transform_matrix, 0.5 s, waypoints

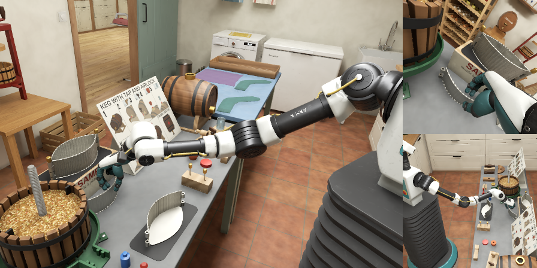R 524 -634 68, 8 6 -99, 64 -77 0, 19, tips 15 30 125, 23 64 125, 6 64 125, -10 40 66, -21 39 59. Base. Camera 757 106 683, -55 -69 -48, -80 59 8
matrix: 0.767 0.637 0.080 0.524 0.634 -0.771 0.064 -0.634 0.103 0.001 -0.995 0.068; gripper: 0.019; thumb: 0.015 0.030 0.125; index: 0.023 0.064 0.125; middle: 0.006 0.064 0.125; ring: -0.010 0.040 0.066; little: -0.021 0.039 0.059
base: 0.000 0.000 0.000

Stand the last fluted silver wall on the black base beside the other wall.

matrix: 0.767 0.637 0.081 0.524 0.634 -0.771 0.062 -0.634 0.102 0.004 -0.995 0.052; gripper: 0.001; thumb: 0.015 0.039 0.124; index: 0.023 0.055 0.125; middle: 0.006 0.054 0.125; ring: -0.010 0.040 0.065
